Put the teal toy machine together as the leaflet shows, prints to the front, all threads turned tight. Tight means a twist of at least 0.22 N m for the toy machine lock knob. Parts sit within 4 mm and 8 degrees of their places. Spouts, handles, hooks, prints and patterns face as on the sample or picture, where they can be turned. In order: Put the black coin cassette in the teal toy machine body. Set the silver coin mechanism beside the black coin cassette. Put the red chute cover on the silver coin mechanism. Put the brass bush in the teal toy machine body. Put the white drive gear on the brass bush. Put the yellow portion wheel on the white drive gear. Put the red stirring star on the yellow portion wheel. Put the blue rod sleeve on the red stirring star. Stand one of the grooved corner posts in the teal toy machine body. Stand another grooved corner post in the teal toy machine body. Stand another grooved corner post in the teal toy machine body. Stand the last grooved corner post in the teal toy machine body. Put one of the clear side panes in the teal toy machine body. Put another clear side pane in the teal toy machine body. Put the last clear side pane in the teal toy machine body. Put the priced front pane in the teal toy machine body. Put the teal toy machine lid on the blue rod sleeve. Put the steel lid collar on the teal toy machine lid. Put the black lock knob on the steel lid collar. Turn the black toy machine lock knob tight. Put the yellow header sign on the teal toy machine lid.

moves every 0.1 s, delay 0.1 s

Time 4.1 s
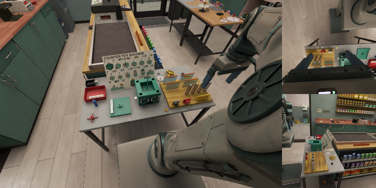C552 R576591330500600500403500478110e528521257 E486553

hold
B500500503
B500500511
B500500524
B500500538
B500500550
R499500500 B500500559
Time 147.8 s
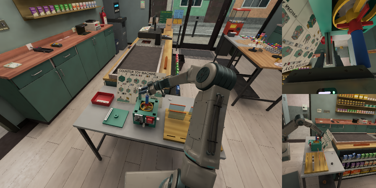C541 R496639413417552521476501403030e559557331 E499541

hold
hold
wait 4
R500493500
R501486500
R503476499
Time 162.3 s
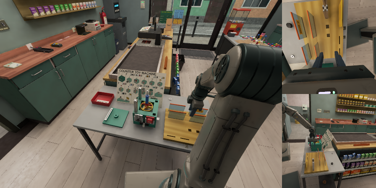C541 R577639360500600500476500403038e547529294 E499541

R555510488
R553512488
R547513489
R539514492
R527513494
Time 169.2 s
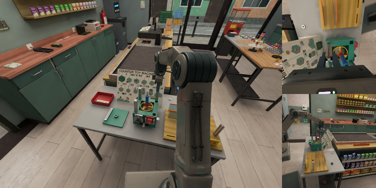C541 R528628405501600500476501403020e533543321 E499541

R500506500
R500506500
R501506499
R501505499
R500505500
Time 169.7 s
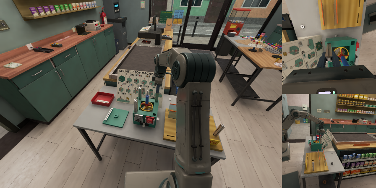C541 R528632405501600500476500403020e533543322 E499541

R500506500
R500506500
R500506500
R500506500
R500506500
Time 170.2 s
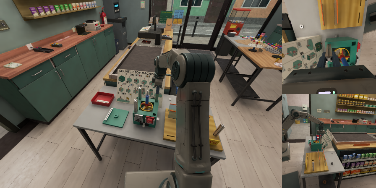C541 R528635405501600500476501403020e533544323 E499541

R500506500
R500506500
R500506500
R500504500
hold
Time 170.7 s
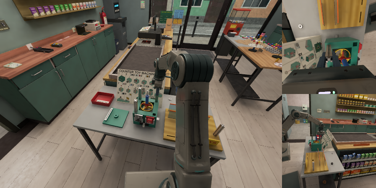C541 R528638405501600500476500403020e533545324 E499541

hold
R500501500500500500510
hold
hold
hold
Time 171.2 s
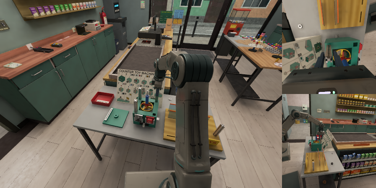C541 R528639405501600500476500403030e533545324 E499541

hold
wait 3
R500493500
R500485499
R503475498
R509471495
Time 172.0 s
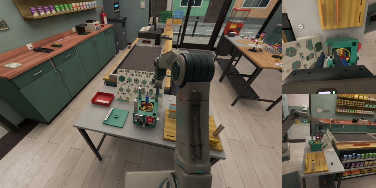C541 R528635405501600501476501403030e533544323 E499541

R524476488
R538487480500500500508
R547498474
R549505472
R549509472
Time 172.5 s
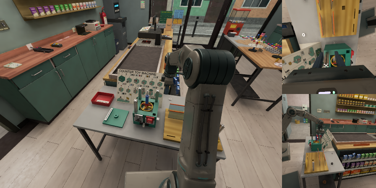C541 R543627396501600501476501403038e538538315 E499541

R549510473
R549510473
R548511472
R548510472
R548510472
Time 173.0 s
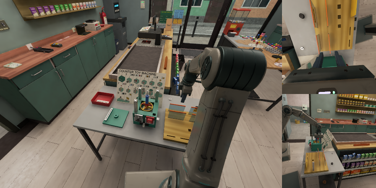C541 R568632382501600501477501403038e546534307 E499541

R549511473
R549511473
R548510473
R548510472
R548511472
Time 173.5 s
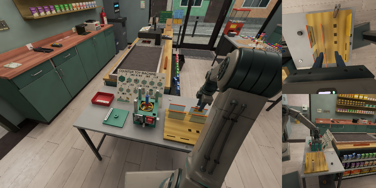C541 R592638367500600500477500403038e554534302 E499541

R548511473
R548512473
R547512474
R542514476
R534515481
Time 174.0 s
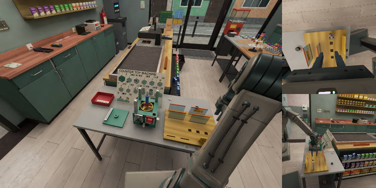C541 R616644353500600500477500403038e564536300 E499541

R523514487
R514512492
R506509496
R502507499
R500503500
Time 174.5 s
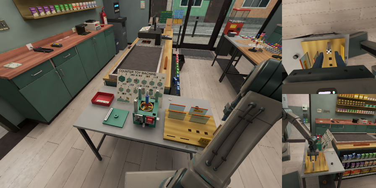C541 R625650348501600500477500403038e571540301 E499541

hold
hold
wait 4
R500507500
R500514500
R500522500e506509510
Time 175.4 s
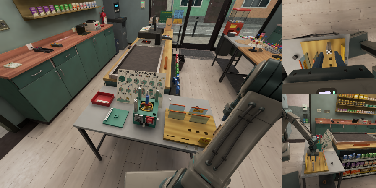C541 R625651348501600500477500403038e572540301 E499541

R500525500e507510511
R500522500500499500500e507509509
R500516500
R500509500
R500505500
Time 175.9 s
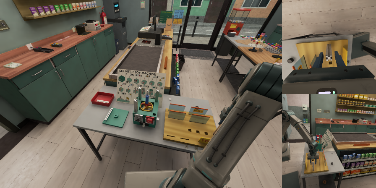C541 R625661348501600500478500403038e575544305 E499541

R500502500
hold
R500500500500500500462
hold
hold
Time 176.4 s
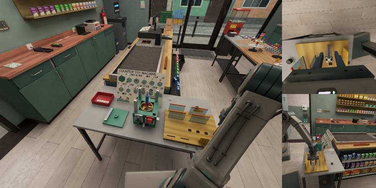C541 R625663348501600500477500403023e576545306 E499541

hold
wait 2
R500493500
R499485500
R492477501
R481473504
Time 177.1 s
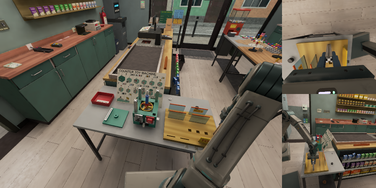C541 R625659348501600500477500403020e574544305 E499541

R466473508
R454475511
R447479511
R445481512
R444483512
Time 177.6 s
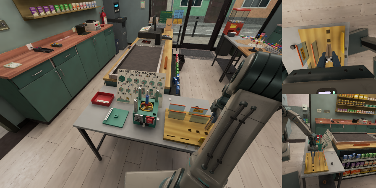C541 R605647353501600500477500403020e561535300 E499541

R444484513
R445484513
R445484512
R445483512
R445483512
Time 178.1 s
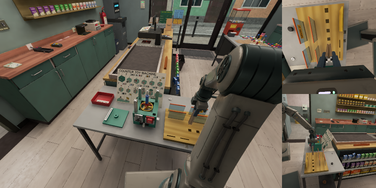C541 R577639360501600500477501403020e548530295 E499541

R445484513
R445484513
R444484513
R444483512
R444484512
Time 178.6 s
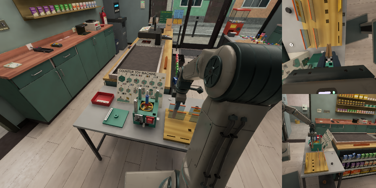C541 R549630367501600500477501403020e539528291 E499541

R446486512
R452490511
R459494510
R470499507
R479504504
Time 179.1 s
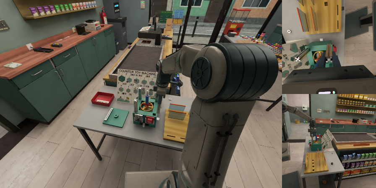C541 R524625372501600500477501403020e533528293 E499541

R489505502
R496504501
R500502501500501500500
hold
hold
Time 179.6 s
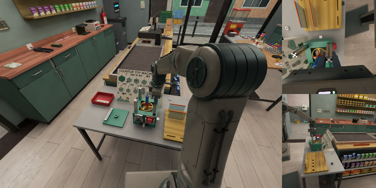C541 R520627373501600500477501403020e532529296 E499541

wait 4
R500501500
R500504500
R500506500
R500506500
R501506499
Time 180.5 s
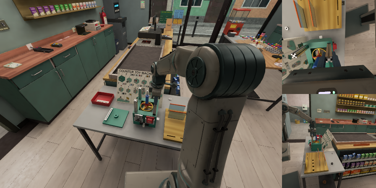C541 R520628374501600500477501403020e532529296 E499541

R501506499
R500506500
R500506500
R500506500
R500505500
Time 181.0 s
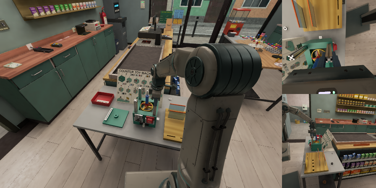C541 R520632373501600500477500403020e532529298 E499541

R500505500
R500506500
R500506500
R500506500
R500506500
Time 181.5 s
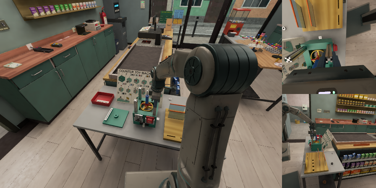C541 R520635373501600500477501403020e532530299 E499541

R500506500
R500506500
R500506500
R500505500
hold
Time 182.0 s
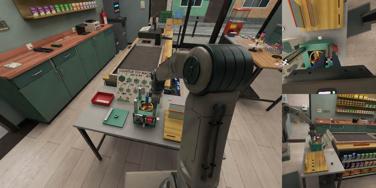C541 R520638374501600500477501403020e532531301 E499541

R500500500
hold
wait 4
R500500500500500500510
hold
hold
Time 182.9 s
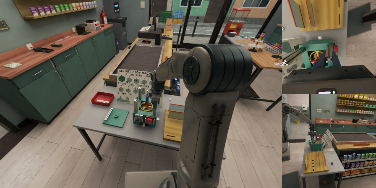C541 R520638374501600500477501403030e532531301 E499541

hold
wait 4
R500493500
R501485500
R504475500
R509472501
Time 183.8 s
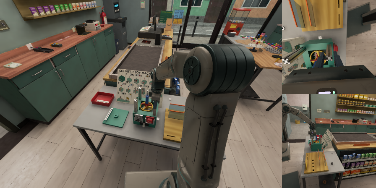C541 R520635374501600501477501403030e532530300 E499541

R524483504
R539499507500500500494
R547515509
R546523510501500500500
R543528510
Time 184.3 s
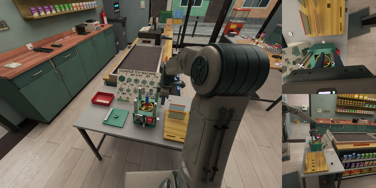C541 R534631376501600501477501403030e536530298 E499541

R542530511
R542531511
R541531510501500500500
R535530508
R529528507
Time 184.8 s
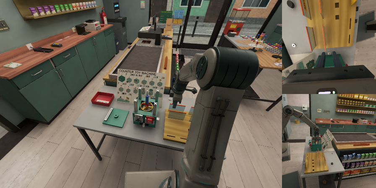C541 R556646381500600501477501403024e545536309 E499541

R520523505
R512518503501500499500
R505511501
R502507500
hold
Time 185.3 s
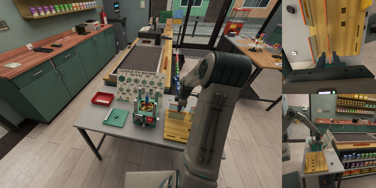C541 R565656383501600502477502403024e550541316 E499541

R500501500
hold
hold
hold
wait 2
R500506500
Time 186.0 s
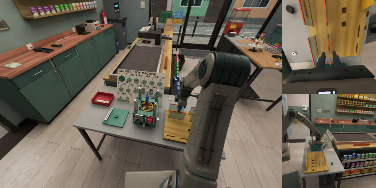C541 R565657383501600502477503403024e550541316 E499541

R500513500
R500520500
R500522501
R500520500
R500515500
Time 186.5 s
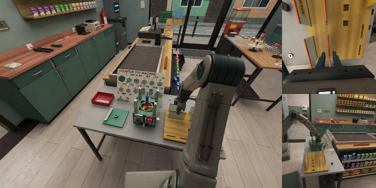C541 R565665383501600502477503403024e551544320 E499541

R500508500
R499504500
R500502500
R500501500
hold
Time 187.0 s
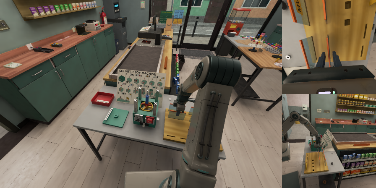C541 R565669383501600502477503403024e552546322 E499541

R500500500500501501476
hold
R500500500500500500500
hold
hold
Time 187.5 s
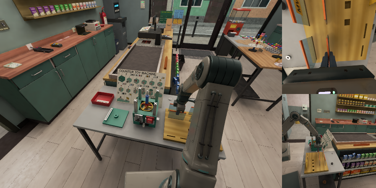C541 R565669383501600502477502403004e552546323 E499541

hold
R500493500
R499485500
R496474501
R492465503
R484457506
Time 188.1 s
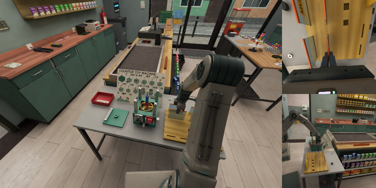C541 R565663383501600502477503403004e551544320 E499541

R477452508499500500500
R472451509
R470452510
R467454511499500501500
R465456512
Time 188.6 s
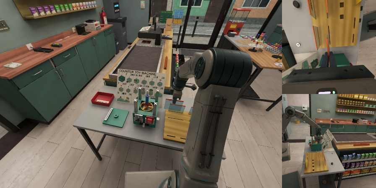C541 R553640387501600502476502403004e544537311 E499541

R463458513
R462460513499500500500
R460460513
R460462515499500500500
R459464518
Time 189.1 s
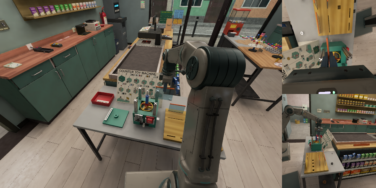C541 R535619394500600500476500403004e537535309 E499541

R460467521
R465475523
R471484523
R479494520501500501500
R485501516
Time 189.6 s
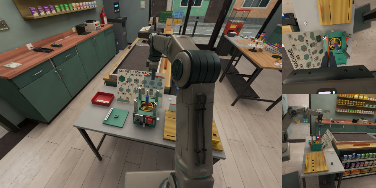C541 R516604404500600500476500403004e531540318 E499541

R493504509501500500500
R497505504
hold
hold
hold
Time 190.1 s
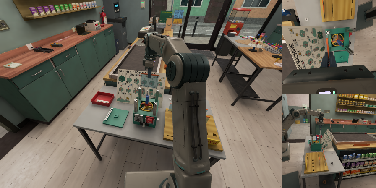C541 R512605409500600501476501403004e529544322 E499541

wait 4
R500501500
R501503500
R501505500
R501506499
R500506499
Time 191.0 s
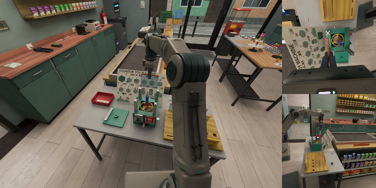C541 R512606409500600501476501403004e529544322 E499541

R500506500
R500506500
R500506500
R500506500
R500506500
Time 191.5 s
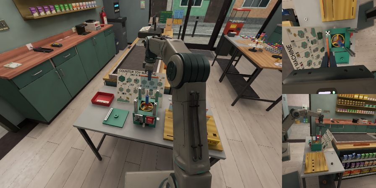C541 R512610409500600501476501403004e529544322 E499541

hold
hold
hold
R500506500
R500514500
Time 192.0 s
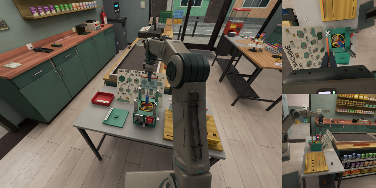C541 R512611409500600501476501403004e529544323 E499541

R501523500
R501529500
R500532499
R500532499
R500531500
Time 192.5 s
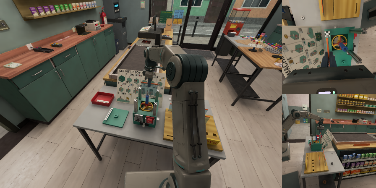C541 R512624409500600501476501403004e529545324 E499541

R500531500
R500525500
R500517500
R500509499
R500505500
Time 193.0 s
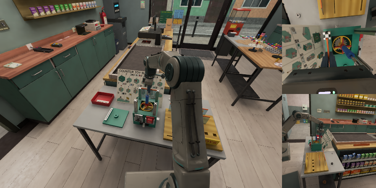C541 R512637409500600501477501403004e529548328 E499541

R500502500
hold
hold
R500500500
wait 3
R500500500500500500517
hold
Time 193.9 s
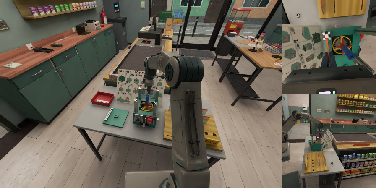C541 R512638409500600501477501403004e529548328 E499541

hold
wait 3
R500493500
R500485500
R503475499
R510471498
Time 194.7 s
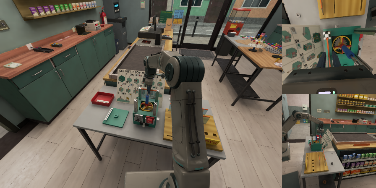C541 R512635409500600501476501403021e529548327 E499541

R526474496
R543483494500500500504
R553496492
R554507492
R551518492
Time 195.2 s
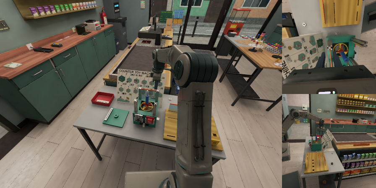C541 R527625406500600501476501403025e535543322 E499541

R548525493501500500500
R546531494
R545533494501500499500
R544535494
R541535494
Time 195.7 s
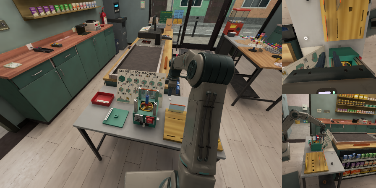C541 R552638402500600502477502403025e545544321 E499541

R535534495
R528530497
R519524498
R512518498
R506512499
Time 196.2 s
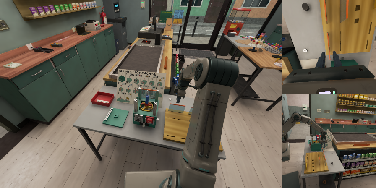C541 R568654400501600502477502403025e553549325 E499541

R502507500
hold
hold
hold
hold
hold
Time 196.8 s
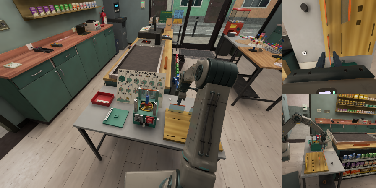C541 R569657400501600502477502403025e554551327 E499541

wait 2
R500507500
R500514499501500500500
R500520499
R500521500
R499520500
R499515500
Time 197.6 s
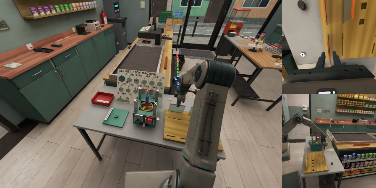C541 R569664400501600503477503403025e555553329 E499541

R500508500
R500505500
hold
hold
hold
